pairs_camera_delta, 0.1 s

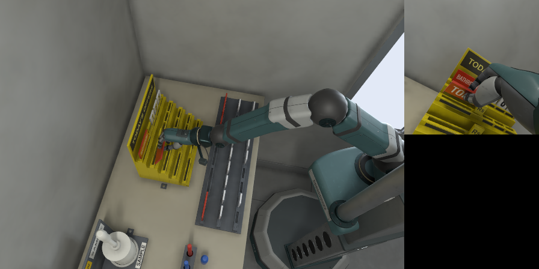R -145 45 1169, -56 42 72, -80 -51 -32, 0, tips 15 37 124, 17 53 125, 7 45 63. Base. Camera 1245, 3 -47 -88

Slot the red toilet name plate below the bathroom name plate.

position x=-5 y=+0 z=+2 rotation rx=+0.0 ry=-0.4 rz=+0.3 thumb thumb_x=+1 thumb_y=+9 thumb_z=-3 index index_x=+1 index_y=-10 index_z=-4 middle middle_x=+0 middle_y=+0 middle_z=+0 | base forward=+0 left=+0 turn_left=+0.0
